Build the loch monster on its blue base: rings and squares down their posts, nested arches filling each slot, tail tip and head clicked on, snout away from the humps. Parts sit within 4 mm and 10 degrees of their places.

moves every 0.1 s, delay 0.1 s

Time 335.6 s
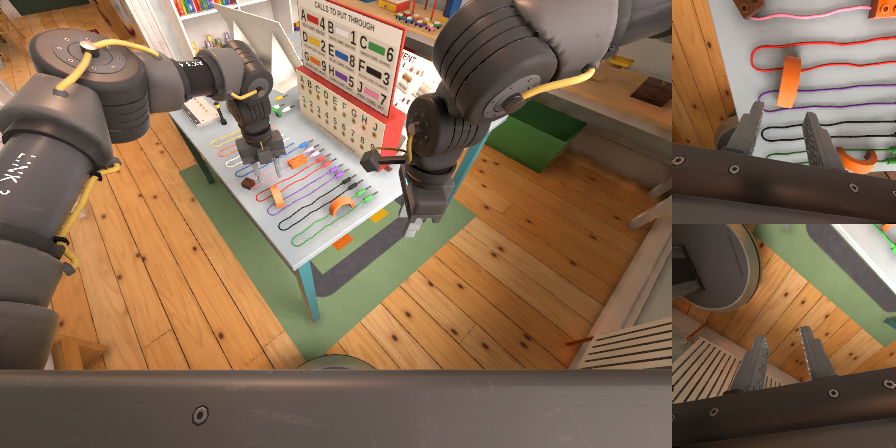C555 R529599317500600500499500600036e585505315 L447630379500600499592500540043e421541328 E500555

hold
L501500500501500500500
hold
hold
L501514500
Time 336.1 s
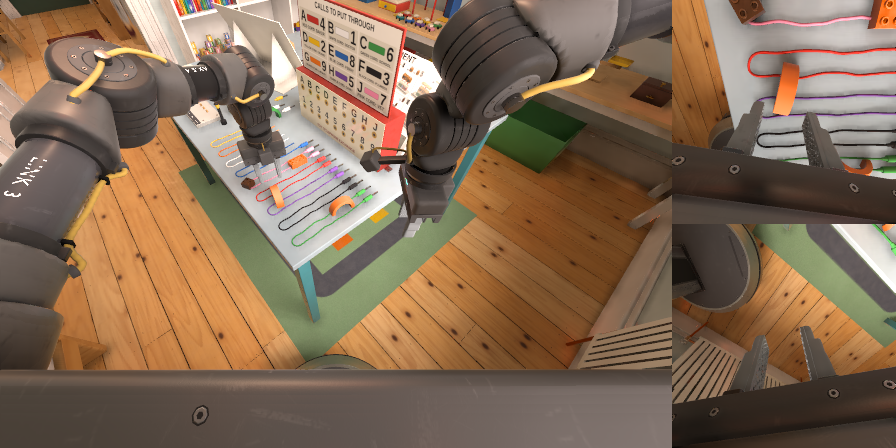C555 R529599317500600500499500600036e585505315 L447631381500600500591500542043e421542328 E500555

L502528500
L502536500
L502531501
L501518500
L500506500
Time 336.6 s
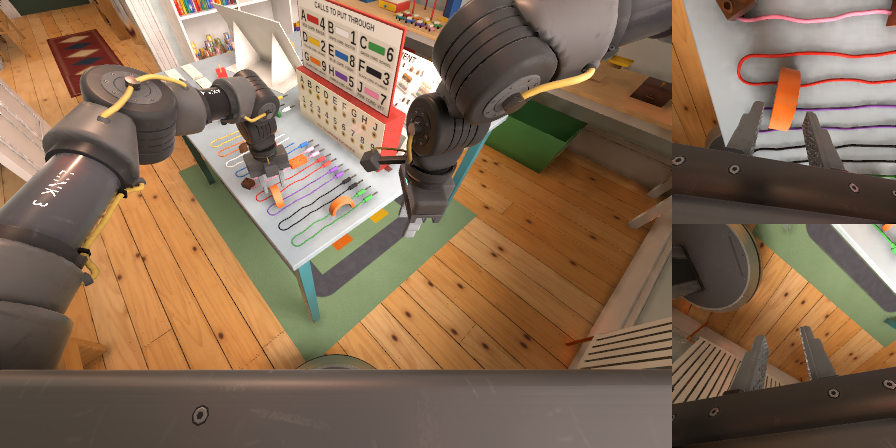C555 R529599317500600500499500600036e585505315 L448642381500600500591500542043e424551328 E500555

hold
L500500499
hold
hold
R500500500500500500507 L500499500500500500460
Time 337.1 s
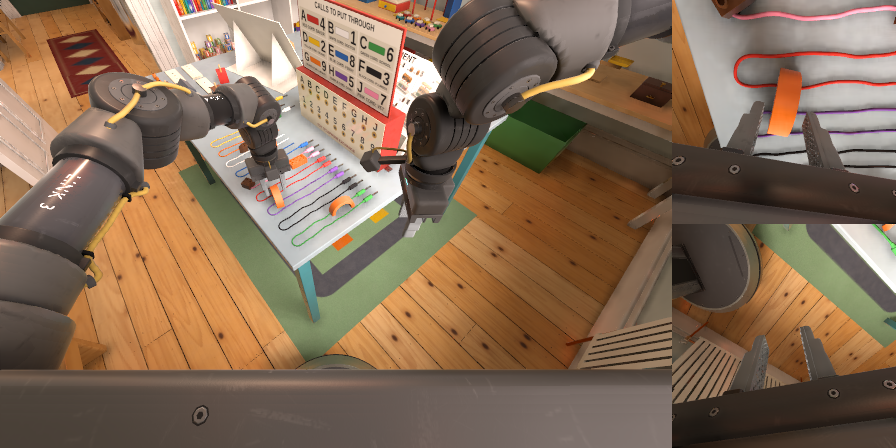C555 R529599317500600500499500600036e585505315 L448645381500600500591500542043e425552328 E500555

L500499500500500500460
L500500500500500500460
L500500500500500500462
hold
hold
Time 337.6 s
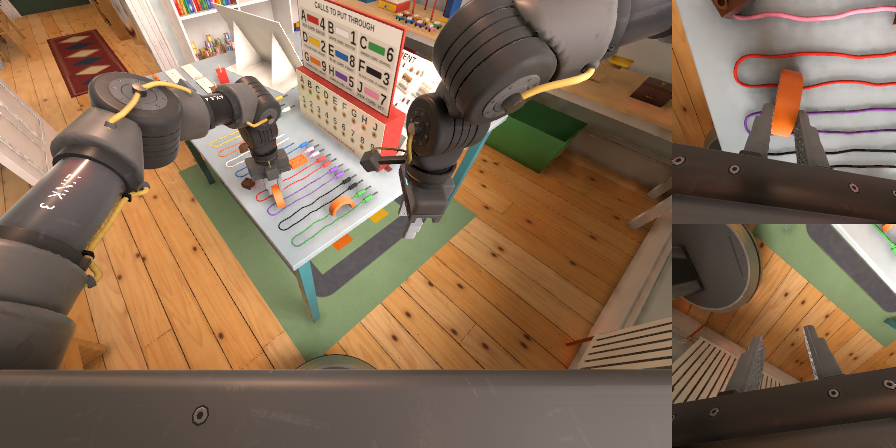C555 R529599317500600500499500600043e585505315 L448645381500600500591500542023e425552328 E500555

R496504507500498500500 L500491500
R489511520500494500500 L500476500
R481518534500491500500 L499459499
R475524545500488500500 L499446497
R472527551500486500500 L496444487500504500500
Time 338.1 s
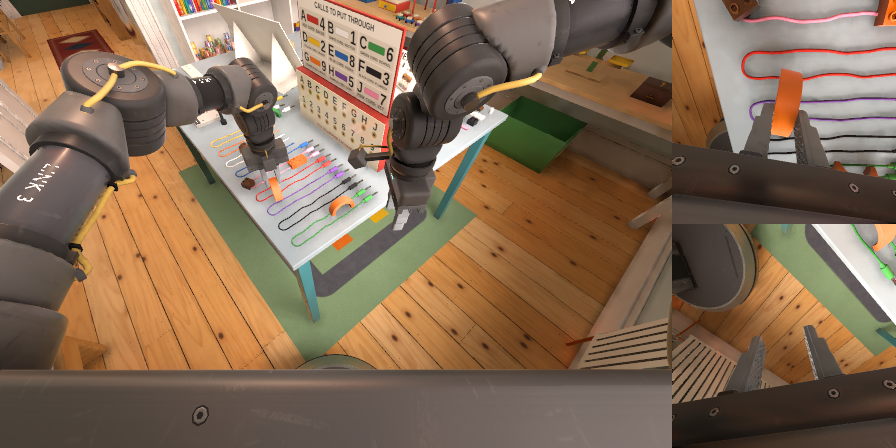C555 R523604326500600499490501600043e580509318 L448634380500600501591500542023e422546328 E500555

R470529553501485500500 L494449472500513500500e467452489
R471528552501485500500e456522512 L489461456499521500500e458453484
R471528552501486500500e454522509 L487472445498525500500e455462480
R471528553501485501500 L485479440499527500500
R471529552501485501500 L486482440499527500500
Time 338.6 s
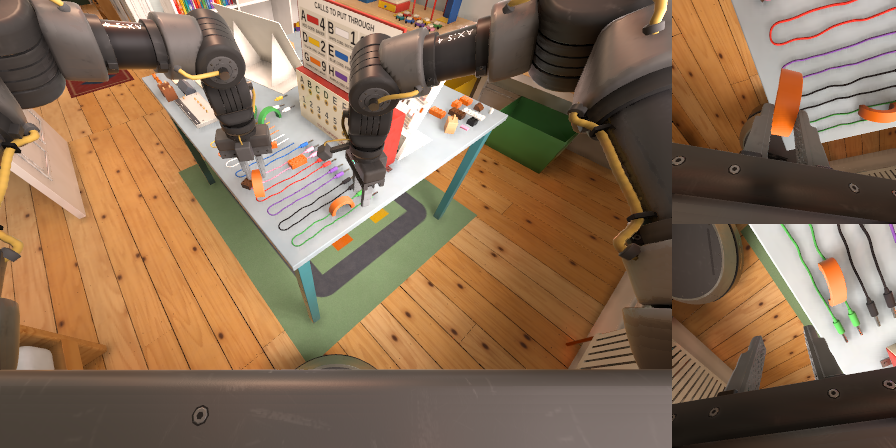C555 R509618353501600499466501594043e560521325 L444613362500600501599500514023e405524322 E500555

R475528545501487500500 L486482440499527500500
R481527533502491500500 L486482440498527500500
R488521520502495501500 L486482440498528500500e469481476
R496511509 L487482440499527500500
L489484446499524500500
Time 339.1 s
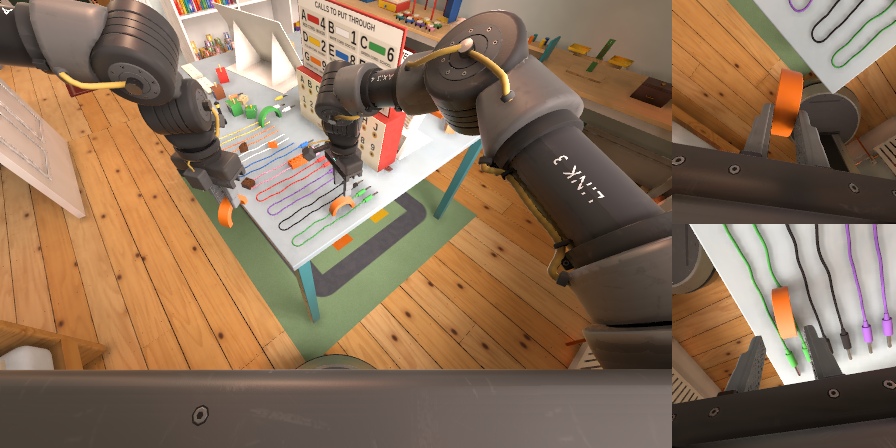C555 R499631370500600500450500587043e538536325 L437604332500600501594500466023e386514310 E500555

L490487456499520500500
L493492471498513501500
L496497486
L500500497499502500500
hold
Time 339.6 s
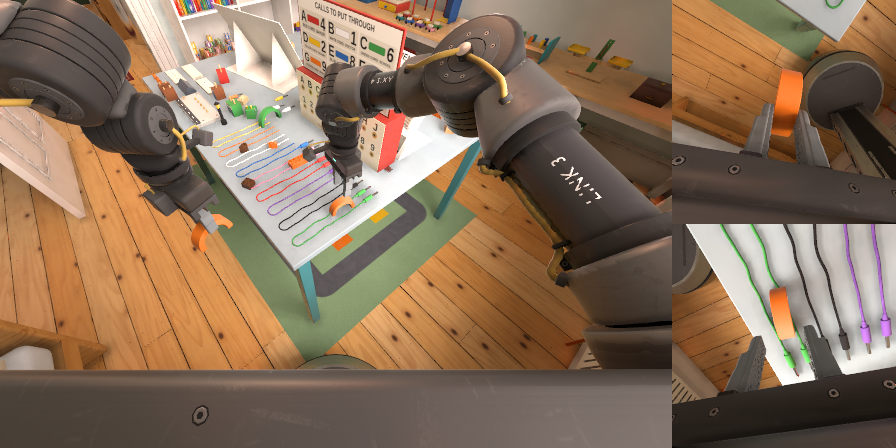C555 R499631370500600500450500587043e537536326 L433599316500600500583500445023e377510302 E500555

hold
R501515499500501499500
R501529499e497529502
R501536499e497535502 L500500500
R501530501500501500500
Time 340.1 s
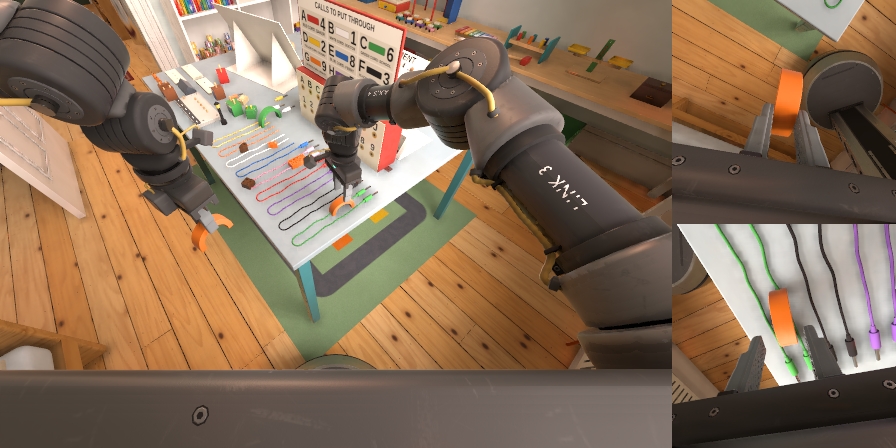C555 R499638370501600500451500587043e536541326 L433599316500600500583500444023e377509302 E500555

R501519500
hold
hold
hold
hold
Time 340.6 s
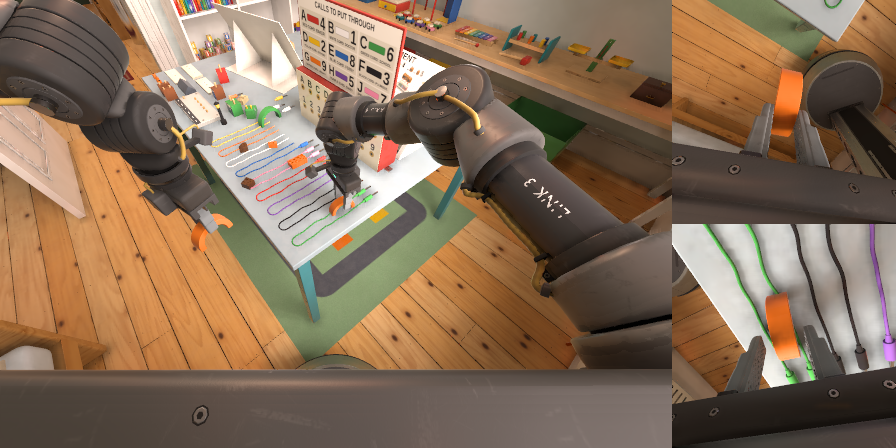C555 R500645370501600500452500588043e536549326 L433599316500600500583500444023e377510302 E500555

R500500500500500500460
R500500500500500500460
R500500500500500500460
R500500500500500500468
hold
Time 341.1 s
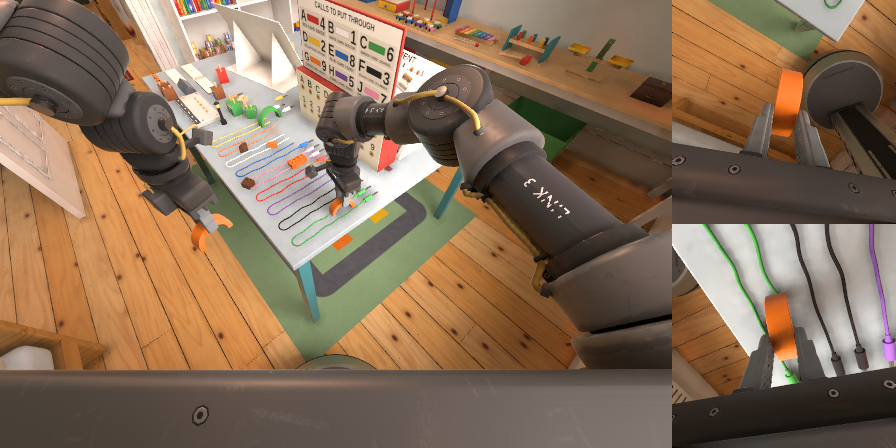C555 R500645370501600500452500588024e535549326 L433599316500600500583500444023e377510302 E500555

hold
R500492500 L509500500500501500500
R500477500 L525500500500505500500e524493513
R501460500 L542499500500508500500
R502448498 L555499499500510500500
R506445490499502500500 L555499499500511500500
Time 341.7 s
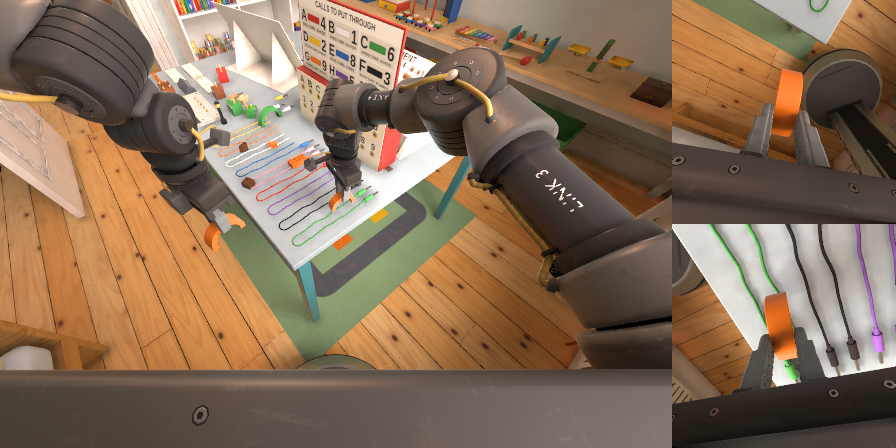C555 R500639370501600500452500588023e538542326 L440599316500600500580500441023e386507307 E500555

R512449478499505500500 L546500499500509500500
R518460466499509500500 L530500499500506499500
R523470456500512500500 L514500499
R526479450500514500500
R527482449499514500500
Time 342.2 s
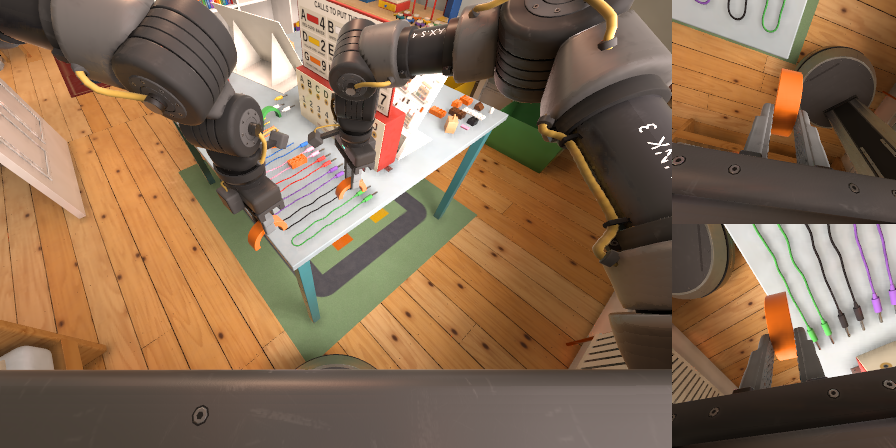C555 R506614358500600501462499593023e554523325 L461599316500600500571500429023e404506315 E500555

R527482449499513500500e541477490
R527482449499513500500e537474487
R528482447499514500500e536478487
R527482448498514500500e534484487
R524484455498512500500
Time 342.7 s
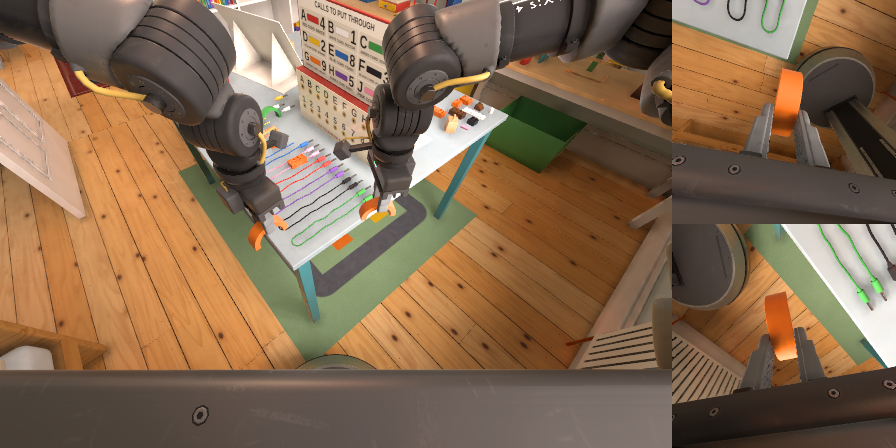C555 R519605335500600501482499598023e576512321 L461599316500600500571500430023e404506315 E500555

R520488463499510500500
R513492475499507500500
R506497488
hold
L500500501
